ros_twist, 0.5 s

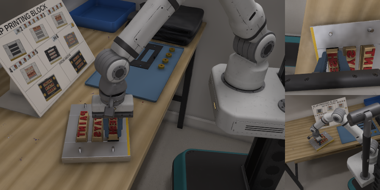R 505 353 50, 0 0 -100, 99 16 0, 25. Camera 397 988 655, 4 -81 -59, -100 -8 5

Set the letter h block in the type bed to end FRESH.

twist: {linear: {x: 0.000, y: 0.000, z: -0.016}, angular: {x: 0.00, y: 0.00, z: 0.00}}
gripper: {position: 0.019}
